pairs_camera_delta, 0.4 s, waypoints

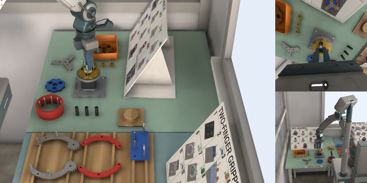R -177 -105 1678, 1 76 65, 46 57 -68, 12. Base. Camera 1104, 0 -77 -64

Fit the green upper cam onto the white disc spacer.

position x=+0 y=+3 z=+2 rotation rx=-0.2 ry=-0.8 rz=-0.2 grip=+11 | base forward=+0 left=+0 turn_left=+0.0
